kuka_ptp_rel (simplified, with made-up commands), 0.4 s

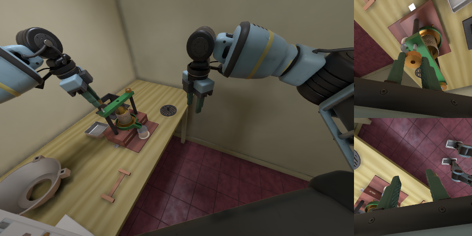R joints 126 33 -89 93 99 -97 -46, 523 -155 280, 0 0 -100, -95 -30 0, 46. L joints 117 33 -75 68 -86 96 138, 627 219 283, 5 -22 -97, 98 20 0, 28. Torso joints 420. Base. Head -12 45. Camera 187 -17 570, 69 -15 -71, -21 -98 0

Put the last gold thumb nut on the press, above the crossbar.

L: PTP_REL {A1 -0.30, A2 1.12, A3 -0.17, A4 2.42, A5 -0.97, A6 -1.33, A7 7.70}
L: GRIP(19.8)
